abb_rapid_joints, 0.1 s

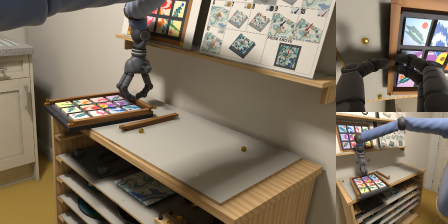R joints 101 15 -116 77 -70 19 -6, 879 -33 50, -5 3 -100, -93 37 6, 11, tips 0 -17 158, 15 16 160, -15 16 160. Torso joints 639. Base. Camera -245 -902 493, 80 50 -33, 55 -83 7
MoveAbsJ [101.4,15.1,-115.8,77.3,-69.6,18.9,-5.8], vmax, fine, tool0;
g_MoveTo 10.7;
Set_thumb [0.0,-17.1,158.2];
Set_index [15.2,16.1,160.0];
Set_middle [-15.2,16.1,160.3];
Set_torso [639.4];
Set_base [0.0,0.0,0.0];

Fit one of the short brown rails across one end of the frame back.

MoveAbsJ [101.4,15.0,-115.7,77.2,-69.6,18.9,-5.7], vmax, fine, tool0;
g_MoveTo 0.0;
Set_thumb [0.0,-8.6,153.3];
Set_index [15.2,8.4,156.8];
Set_middle [-15.2,7.1,155.4];
